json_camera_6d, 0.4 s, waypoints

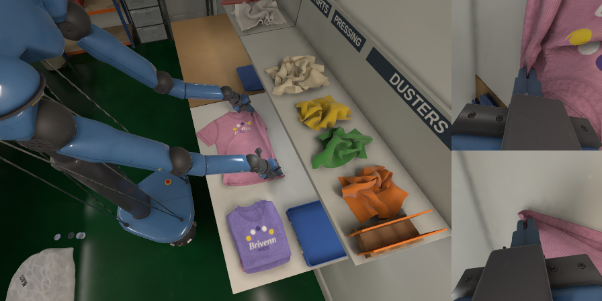R 259 108 1060, 67 25 70, -66 63 42, 4. L 152 -238 1268, 68 25 69, -68 57 46, 4. Base. Camera 1002, -3 -51 -86
{"right": {"position": [0.259, 0.108, 1.060], "rotation": [0.333, 0.739, -0.586, -0.659, 0.627, 0.416], "gripper": 0.004}, "left": {"position": [0.152, -0.238, 1.268], "rotation": [0.276, 0.786, -0.553, -0.683, 0.565, 0.463], "gripper": 0.004}, "base": [0.000, 0.000, 0.000]}

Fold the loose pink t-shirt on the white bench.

{"right": {"position": [0.259, 0.110, 1.064], "rotation": [0.333, 0.739, -0.585, -0.659, 0.626, 0.416], "gripper": 0.005}, "left": {"position": [0.151, -0.235, 1.272], "rotation": [0.277, 0.786, -0.552, -0.682, 0.566, 0.464], "gripper": 0.000}, "base": [0.000, 0.000, 0.000]}
